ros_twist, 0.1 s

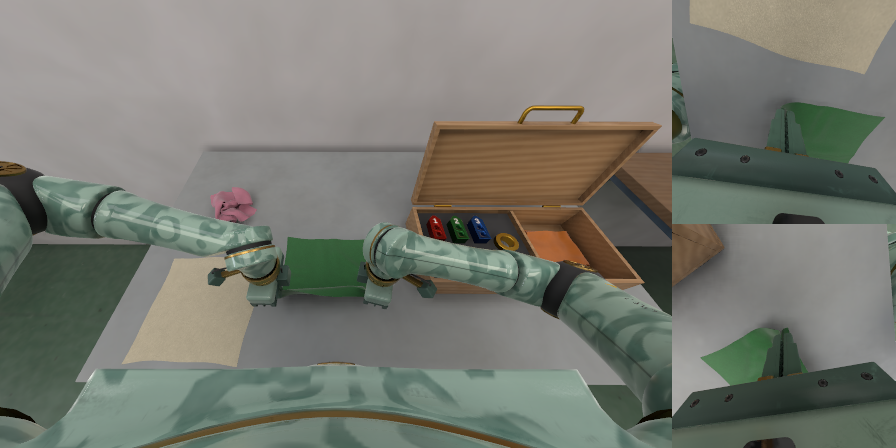R 301 -89 66, 0 0 -100, -97 25 0, 2. L 301 140 67, 0 0 -100, 100 -1 0, 2. Base. Head 0 54. Camera 123 0 593, 58 0 -81, 0 -100 0

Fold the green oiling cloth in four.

right_twist: {linear: {x: -0.082, y: 0.001, z: -0.063}, angular: {x: 0.00, y: 0.00, z: 0.08}}
right_gripper: {position: 0.000}
left_twist: {linear: {x: -0.085, y: -0.003, z: -0.068}, angular: {x: 0.00, y: 0.00, z: 0.00}}
left_gripper: {position: 0.000}
cmd_vel: {linear: {x: 0.000, y: 0.000}, angular: {z: 0.00}}
head: {pan: 0.00, tilt: 0.00}
